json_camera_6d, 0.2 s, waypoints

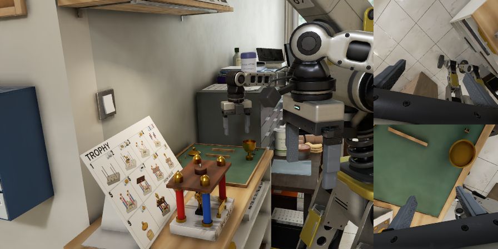R 199 26 1345, 6 97 24, 98 -10 17, 74. L 210 73 579, 6 97 25, -18 -24 95, 110. Base. Camera 535, -6 -97 -25
{"right": {"position": [0.199, 0.026, 1.345], "rotation": [-0.185, -0.228, 0.956, 0.981, -0.101, 0.166], "gripper": 0.074}, "left": {"position": [0.210, 0.073, 0.579], "rotation": [-0.982, 0.106, -0.154, -0.176, -0.239, 0.955], "gripper": 0.110}, "base": [0.000, 0.000, 0.000]}

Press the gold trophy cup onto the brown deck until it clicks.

{"right": {"position": [0.232, 0.021, 1.382], "rotation": [-0.186, -0.233, 0.954, 0.980, -0.107, 0.165], "gripper": 0.074}, "left": {"position": [0.210, 0.073, 0.579], "rotation": [-0.982, 0.106, -0.154, -0.176, -0.238, 0.955], "gripper": 0.110}, "base": [0.000, 0.000, 0.000]}
